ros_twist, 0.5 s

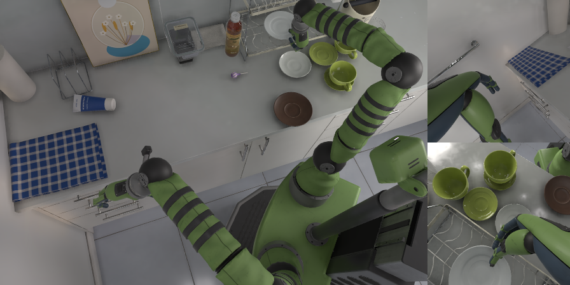R 385 -648 90, 45 -56 -69, -60 39 -70, 15, tips 16 28 147, 24 59 144, 6 58 143. L 579 243 206, 0 0 -100, -81 -59 0, 118, tips 15 27 141, 23 -110 144, 6 -110 144. Camera 269 350 1177, 16 -36 -92, -90 -44 2

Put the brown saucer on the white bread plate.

right_twist: {linear: {x: -0.021, y: 0.019, z: 0.004}, angular: {x: 0.01, y: 0.01, z: 0.00}}
right_gripper: {position: 0.015}
right_thumb: {thumb_x: -0.002, thumb_y: -0.002, thumb_z: 0.000}
right_index: {index_x: -0.002, index_y: -0.005, index_z: 0.000}
right_middle: {middle_x: 0.000, middle_y: 0.000, middle_z: 0.000}
left_twist: {linear: {x: 0.000, y: 0.000, z: 0.000}, angular: {x: 0.00, y: 0.00, z: 0.00}}
left_gripper: {position: 0.118}
left_thumb: {thumb_x: 0.000, thumb_y: 0.000, thumb_z: 0.000}
left_index: {index_x: 0.000, index_y: 0.000, index_z: 0.000}
left_middle: {middle_x: 0.000, middle_y: 0.000, middle_z: 0.000}
